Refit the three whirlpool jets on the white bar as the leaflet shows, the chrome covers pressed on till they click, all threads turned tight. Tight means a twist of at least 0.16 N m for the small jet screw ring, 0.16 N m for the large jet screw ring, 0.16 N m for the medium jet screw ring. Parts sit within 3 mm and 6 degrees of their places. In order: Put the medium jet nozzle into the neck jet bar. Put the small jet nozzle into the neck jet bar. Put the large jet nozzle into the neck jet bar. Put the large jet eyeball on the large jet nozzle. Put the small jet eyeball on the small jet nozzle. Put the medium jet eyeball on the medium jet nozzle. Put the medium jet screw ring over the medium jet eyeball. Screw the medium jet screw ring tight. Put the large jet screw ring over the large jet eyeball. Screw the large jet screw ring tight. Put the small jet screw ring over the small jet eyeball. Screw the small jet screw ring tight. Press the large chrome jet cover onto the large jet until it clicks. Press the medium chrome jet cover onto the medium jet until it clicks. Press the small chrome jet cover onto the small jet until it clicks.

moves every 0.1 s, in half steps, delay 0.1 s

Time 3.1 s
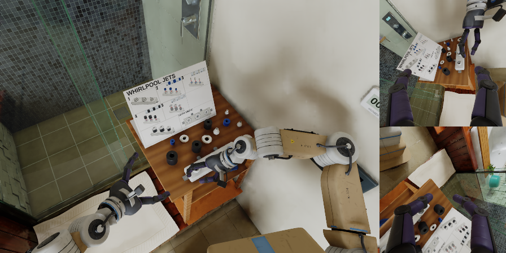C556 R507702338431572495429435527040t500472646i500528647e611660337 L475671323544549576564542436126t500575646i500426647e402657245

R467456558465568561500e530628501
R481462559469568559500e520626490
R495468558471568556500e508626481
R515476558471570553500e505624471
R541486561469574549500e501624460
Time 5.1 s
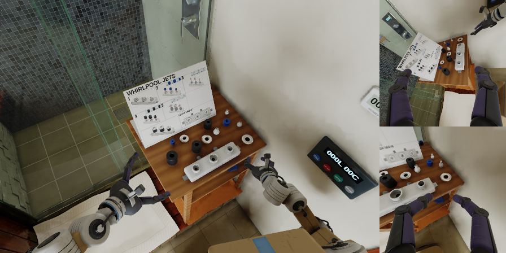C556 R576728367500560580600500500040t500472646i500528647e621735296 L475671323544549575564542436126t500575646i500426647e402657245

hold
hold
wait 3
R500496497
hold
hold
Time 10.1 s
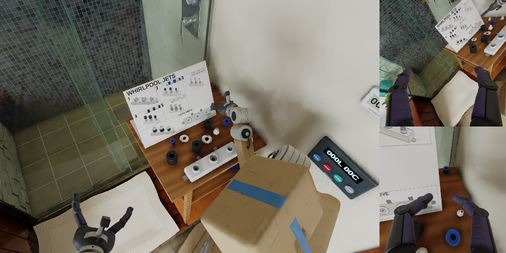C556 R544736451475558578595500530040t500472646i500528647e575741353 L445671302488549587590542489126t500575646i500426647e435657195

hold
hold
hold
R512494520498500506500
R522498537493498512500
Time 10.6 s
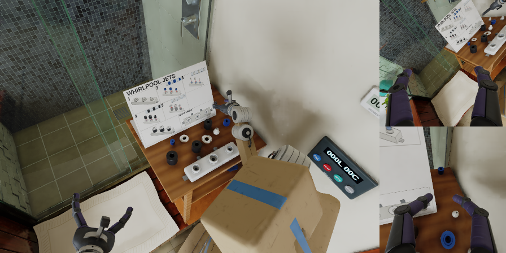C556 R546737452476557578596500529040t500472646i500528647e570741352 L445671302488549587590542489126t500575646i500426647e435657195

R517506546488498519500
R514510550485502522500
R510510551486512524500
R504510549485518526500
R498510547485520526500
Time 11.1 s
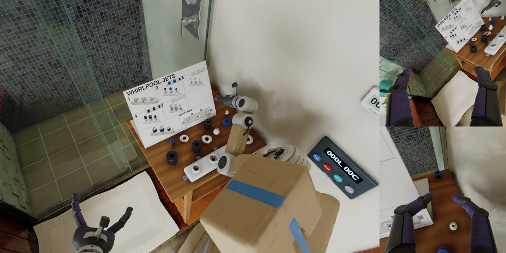C556 R549739465468560573595521524040t500472646i500528647e549729364 L445672302488549587590542489126t500575646i500426647e435657195

R493508548484518523500e519488540
R486510547488514516500e522488540
R481512546490510510500
R473512540495502503500
R467512538497494498500
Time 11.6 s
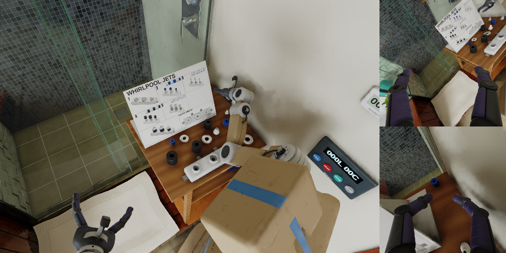C556 R546742477467563570592537510040t500472646i500528647e552726372 L445671302488549587590542489126t500575646i500426647e436657195

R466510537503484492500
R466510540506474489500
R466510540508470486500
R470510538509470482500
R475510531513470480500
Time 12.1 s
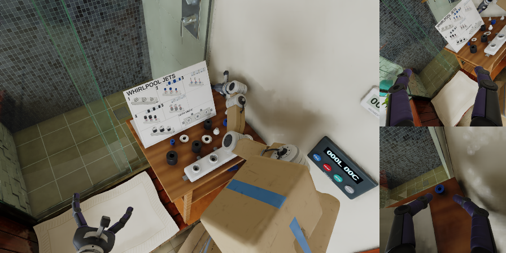C556 R536746488461565565592529526040t500472646i500528647e556717384 L445671302488549587590542489126t500575646i500426647e436657195

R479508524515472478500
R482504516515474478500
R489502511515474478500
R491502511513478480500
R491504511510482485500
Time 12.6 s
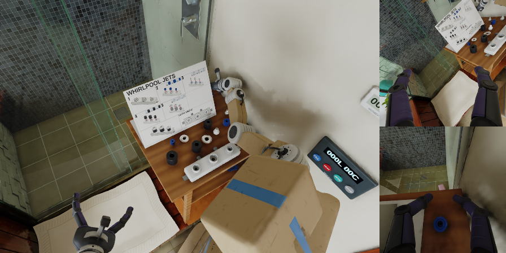C556 R532749494459566563586507550040t500472646i500528647e561713390 L445671302488549587590542489126t500575646i500426647e436657195

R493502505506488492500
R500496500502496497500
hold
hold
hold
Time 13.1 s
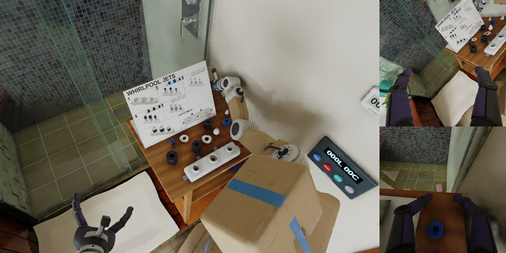C556 R531750496459566562583500555040t500472646i500528647e563712392 L445671302488549587590542489126t500575646i500426647e436657195

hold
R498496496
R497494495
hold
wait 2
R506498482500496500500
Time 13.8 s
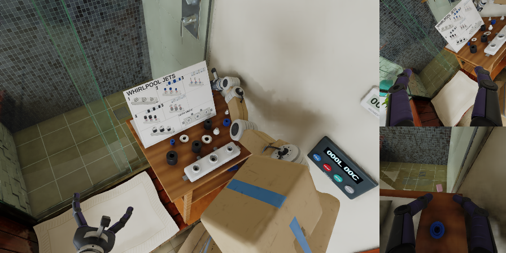C556 R530750496459566563583500555040t500472646i500528647e562712391 L445671302488549587590542489126t500575646i500426647e435657195

R513498467500494500500
R519500456502492501500
R521502450502492501500
R522510453500494500500
R518518464500496500500
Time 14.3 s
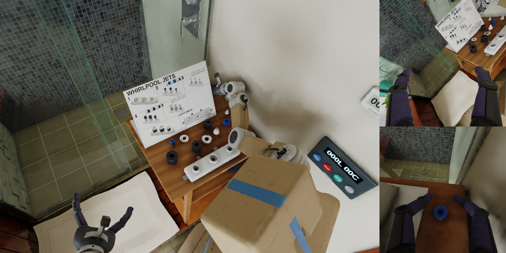C556 R534751486455566561580500560040t500472646i500528647e561719385 L445671302488549587590542489126t500575646i500426647e436657195

R513520477
R511518486500498500500
R507508491
hold
hold
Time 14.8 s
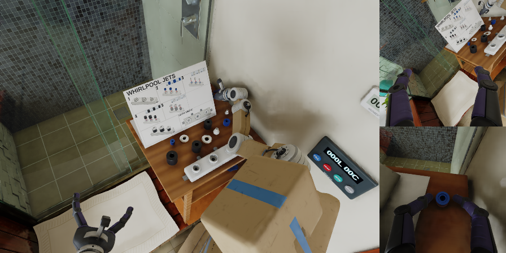C556 R536755482454566560579500561040t500472646i500528647e561723380 L445671302488549587590542489126t500575646i500426647e435657195

hold
Rt500506500i500495500
hold
Rt500506500i500495500
Rt500506500i500495500
Rt500506500i500495500
Rt500506500i500495500
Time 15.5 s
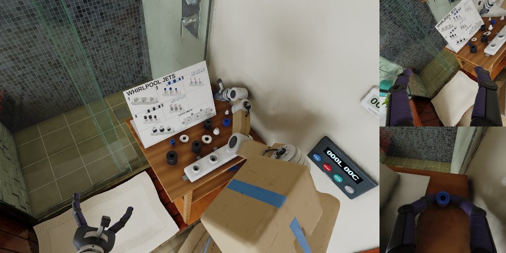C556 R536755482454566560579500561027t500479647i500523647e561723380 L445671302488549587590542489126t500575646i500426647e435657195

Rt500503498i500495498
R501496498499502502500t500507497i500489496
R504488498496510505500t500511495i500483493
R507478498493518509500i500484494
R511474493489526514500t500512496i500484495
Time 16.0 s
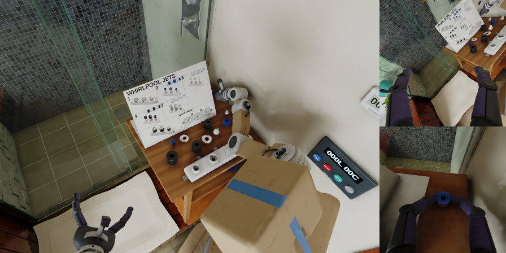C556 R537754482455566561582503557023t500481646i500521646e559723380 L445671302488549587590542489126t500575646i500426647e435657195

R514478488486528517500
R519482482484530520500
R525484479485530522500
R529484472485530522500
R533480468489526517500
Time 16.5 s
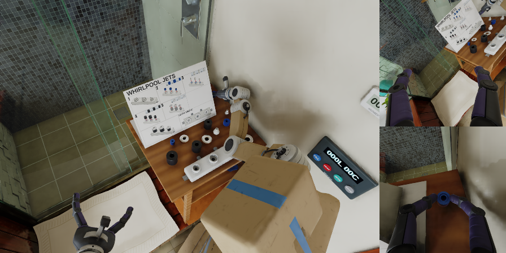C556 R542750479460566563591524533023t500482646i500521646e554724375 L445671302488549587590542489126t500575646i500426647e435657195

R533478458497512508500
R529476447505498497500
R524476440512488484500
R516478434517482475500
R505482422518484474500
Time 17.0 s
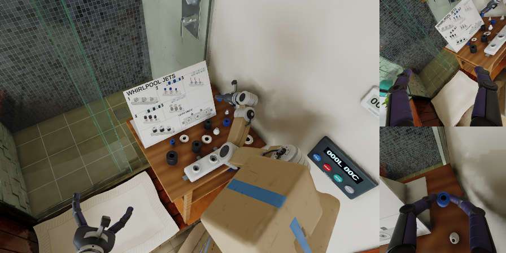C556 R549744466463565566593522531023t500482646i500521646e548727366 L445671302488549587590542489126t500575646i500426647e435657195

R495484412519492476500
R489486417515500481500
R486488430513508487500
R485492442511510493500
R483496451507506498500
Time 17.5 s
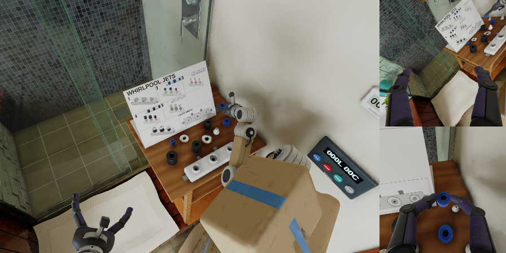C556 R547741447474561575595502532023t500482646i500521646e571742346 L445672301488549587590542488126t500575646i500426647e435657195

R484504462503502500500
R487506477
hold
hold
hold
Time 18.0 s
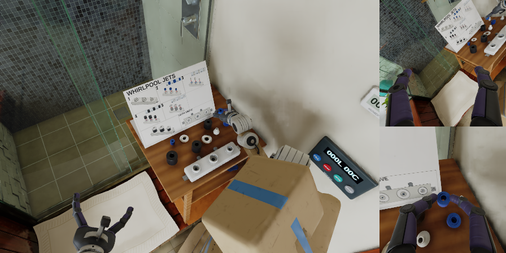C556 R545741441476560577595500530023t500482646i500521646e593741350 L445671302488549587590542489126t500575646i500426647e435657195

hold
hold
R504498501
R506500502
hold
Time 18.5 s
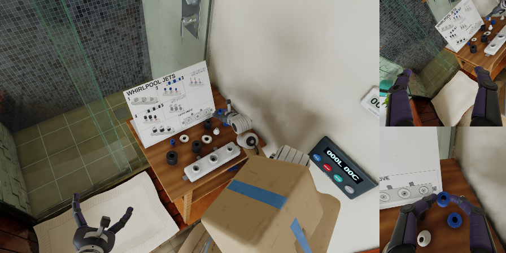C556 R545741441476560576595500530023t500482646i500521646e591742348 L445671302488549587590542489126t500575646i500426647e435657195

hold
hold
hold
Re526492515 L503496500
Re527488514 L501492498
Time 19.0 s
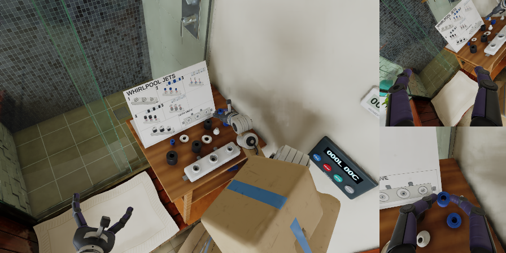C556 R545742441476560576595501530023t500482646i500521646e593742349 L445671302488549587590542489126t500575646i500426647e435657195

Re515486504 L504486498
R500500497e504486495 L502482497e497496508
Re512480497 L501480498e494494511
Re516474500 L503478500e495488509
Re517470498 L503472500e498480506
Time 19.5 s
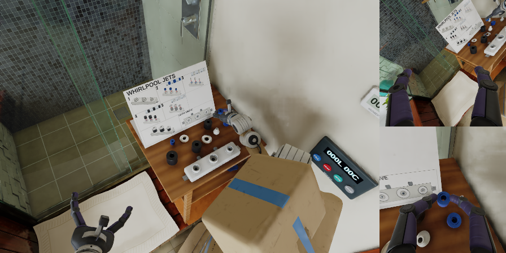C556 R545742441476560576595500530023t500482646i500521646e596737349 L445668302488549587590542489126t500575646i500426647e435655197

Re515468497 L504468498e498476506
Re512466494 L501466498e498474506
Re511462493 L501464498e499470504
Re509460492 L501458498e499466504
Re506458492 L504456498e498464506
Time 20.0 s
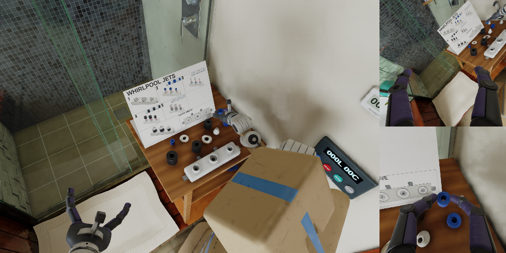C556 R545742441476560576595500530023t500482646i500521646e600728347 L445660302488549587590542489126t500575646i500426647e435647197

Re503458490 L503454500e498464506
Re500458490 L503452500e498460506
R501500498e499460492 L501454498e499462504
Re499460492 L502452497e498460506
Re498458493 L502448497e498458506
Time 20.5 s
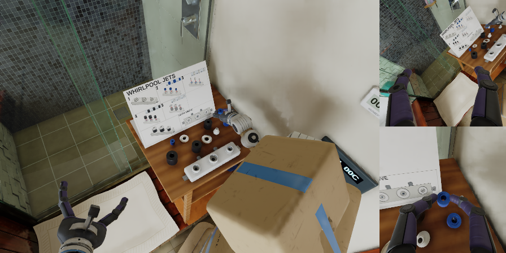C556 R545742441476560576595500530023t500482646i500521646e600718344 L445648302488549587590542489126t500575646i500426647e434637199

Re495458493 L503448500e498458506
Re495458493 L503452500e498460506
Re495458496 L501454498e499460504
Re494458498 L502454497e499460504
Re494458498 L504454498e499460504
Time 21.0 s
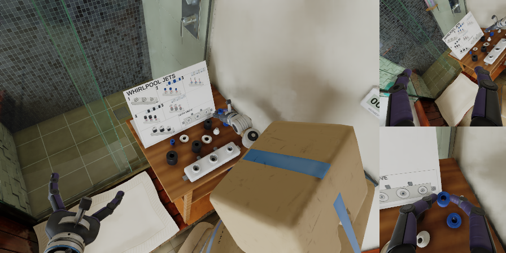C556 R545742441476560576595500530023t500482646i500521646e600707342 L445636302488549587590542489126t500575646i500426647e434626200

Re493458499 L504454498e499462504
Re492458501 L503456500e499462504
R501496498e490460500 L501460498e498464503
Re489460501 L501460498e499464502
Re489458504 L502462497e499466502
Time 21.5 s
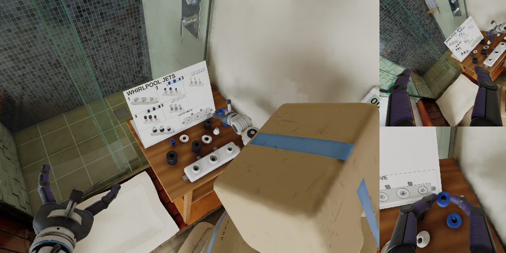C556 R545742441476560576595500530023t500482646i500521646e598696342 L445625302488549587590542488126t500575646i500426647e434616200

Re491464505 L504468498e499472502
Re492472504 L503472500e499476504
R504496498e492478504 L503476500e499480504
Re495482503 L501478498
L502482497
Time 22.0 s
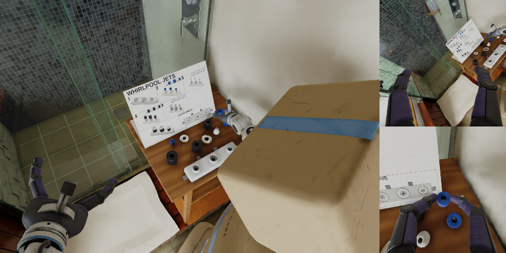C556 R545742441476560576595500530023t500482646i500521646e596688342 L445618302488549587590542489126t500575646i500426647e433610201

Re495492503 L502486497e499494504
L504490498
hold
hold
hold
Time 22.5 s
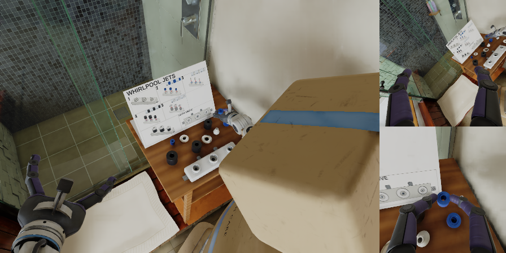C556 R545742441476560576595500530023t500482646i500521646e596687342 L445617302488549587590542489126t500575646i500426647e433609201

R493494479500498500500
R485494458498494499500
R474494429498488499500
R467492410498484499500
R463490402498480499500e522494449
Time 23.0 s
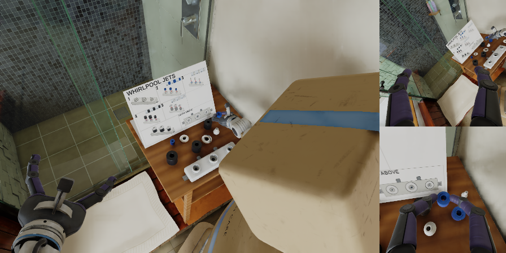C556 R541741431472561574593500536023t500482646i500521646e598688334 L445617302488549587590542489126t500575646i500426647e433609201

R462490399498476499500e526490454
R461492398498474499500e527488455
R461492398497470500500e527488460
R461492398496466499500e532486466
R462492399497464498500e531486474 L503496500
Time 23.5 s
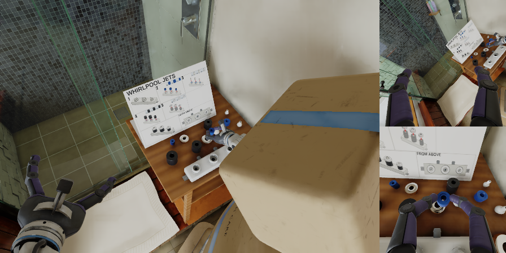C556 R530739404457563565583500556023t500482646i500521646e605684322 L445617301488549587590542489126t500575646i500426647e433609201

R463494402498462499500e531486484
R463494405498462499500e530486491
R465492406498460499500e528488497
R467492413498462499500
R471498421497464498500
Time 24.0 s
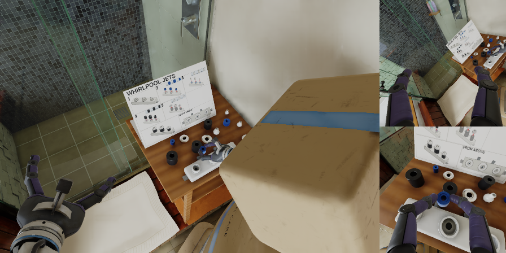C556 R519738379440565546560499580023t500482646i500521646e612681319 L445617301488549587590542489126t500575646i500426647e433609201

R473504431498468499500
R485512455498478499500
R493518474497488500500
R497510490
R501502496499498502500
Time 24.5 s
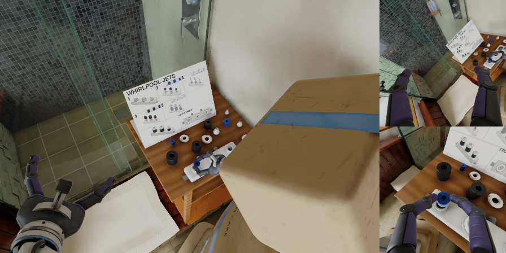C556 R514741366432566533543500590023t500482646i500521646e613681320 L445617301488549587590542489126t500575646i500426647e433609201

R503498500
hold
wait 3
R502498501
hold
hold
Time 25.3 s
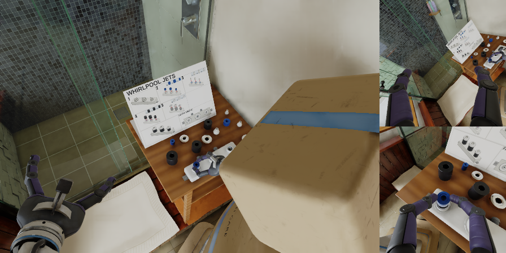C556 R514741366432566532543500590023t500482646i500521646e613681321 L445617301488549587590542489126t500575646i500426647e433609201

hold
R503504500
R503512500
R503516500
R503516500
R503514500
